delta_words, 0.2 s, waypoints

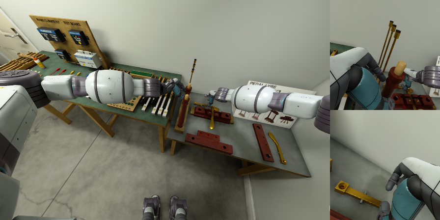R 384 742 630, -3 100 3, 28 -2 96, 16, tips 24 33 133, 26 84 135, 9 54 93. L 123 495 486, 73 68 -9, -11 -1 -99, 29, tips 22 -24 153, 22 -92 155, 9 -54 93. Base. Camera 790, 0 81 59, 100 0 0

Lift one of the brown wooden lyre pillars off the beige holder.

R down 1 close 1t500500500i500501500m500500500 L right 10 down 2 near 1 tipaway 0 close 1t500500500i500500499m500501500 B500500500
